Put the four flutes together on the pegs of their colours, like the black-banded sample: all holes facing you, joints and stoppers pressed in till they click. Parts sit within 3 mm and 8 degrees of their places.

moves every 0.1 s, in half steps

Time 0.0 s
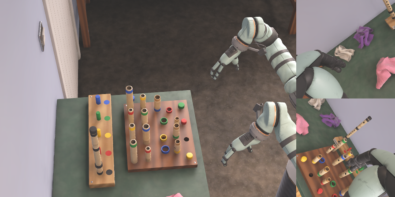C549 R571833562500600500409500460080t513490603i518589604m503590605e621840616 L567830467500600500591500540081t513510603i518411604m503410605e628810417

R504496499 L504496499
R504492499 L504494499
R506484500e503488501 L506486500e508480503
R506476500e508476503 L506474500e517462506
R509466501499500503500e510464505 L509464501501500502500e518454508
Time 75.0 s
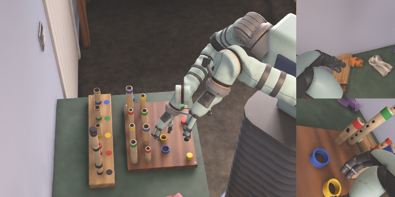C549 R513907545500600500416500446042t513512604i520567605m506566605e575845616 L530766453500600500571500571081t513510603i518411604m503410605e615741445

R502516500t500505500i500495500m500495500
R504532500500498500500
R504522500t500505500i500495500m500495500
Rt500504500i500495500m500495500
Rt500504500i500495500m500495500
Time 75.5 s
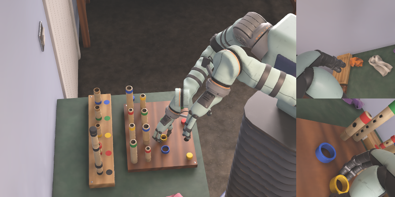C549 R513912545500600500416500445029t513517604i520560605m506559605e575846615 L530766453500600500571500571081t513510603i518411604m503410605e615741445

R502496500t500504500i500495500m500495500
Rt500504500i500495500m500495500
Rt500499500i500495500m500498500
Rt500504499i500499499
R502492500t500511498i499497499m500497499
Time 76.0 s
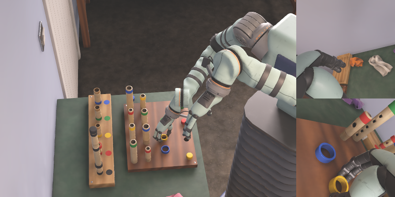C549 R513912545500600500416500445025t513519604i520556605m506556605e575846615 L530766453500600500571500571081t513510603i518411604m503410605e615741445

R502470500t501517496i499495498m499495498
R502444500m499494497
R502414500t501515496i499492498m499492497
R502390500
R502380500
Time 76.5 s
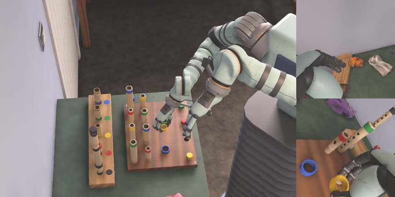C549 R512891545500600500416500445022t513521604i520556605m505555605e573841620 L530766453500600500571500571081t513510603i518411604m503410605e615741445

R502378500
R502378500
R500378500
R484380500
R464388503
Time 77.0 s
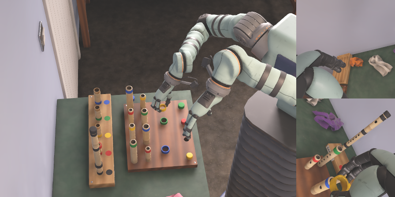C549 R510858546500600500416500445022t513521604i520556605m505555605e561830625 L530766453500600500571500571081t513510603i518411604m503410605e615741445

R438404503
R416420506
R404432508e440458481
R398438508e443466473
R398440508e445466469
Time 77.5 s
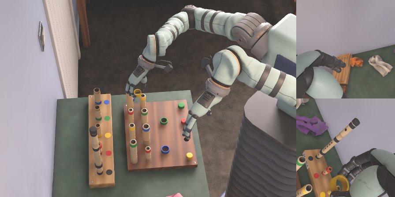C549 R484839547501600500417501445022t513521604i520556605m505555605e543815622 L529766453500600500571500571081t513510603i518411604m503410605e615741445

R398442508e445464465
R398444508e447466461
R396444508e447470453
R394452508e447476443
R398470508e451486437
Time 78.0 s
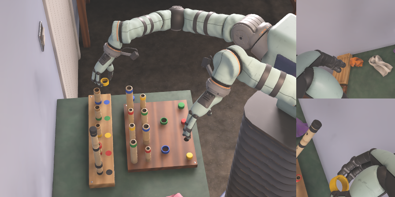C549 R455825550501600500417501445022t513521604i520556605m505555605e528806610 L530766453500600500571500571081t513510603i518411604m503410605e615741445

R422522505
R452578503
R480610502
R498618502
R506620502
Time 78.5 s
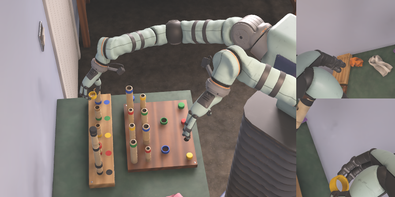C549 R445849550501600500416500445022t513521604i520556605m505555605e526815601 L529766453500600500571500571081t513510603i518411604m503410605e615741445

R506620500
R504618498
R504614498
R504598498
R504576500
